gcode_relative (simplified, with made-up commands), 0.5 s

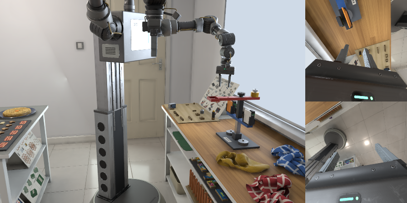R 459 -421 558, 0 0 -100, 48 -88 0, 110. L 544 339 308, 0 -1 -100, -99 -14 0, 44. Base. Camera 955 -1287 629, -49 84 -26, 86 50 0

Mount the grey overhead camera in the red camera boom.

T2 G91 G1 X-100.2 Y53.9 Z-41.1 A6.9 B7.7 C9.4 S54.8
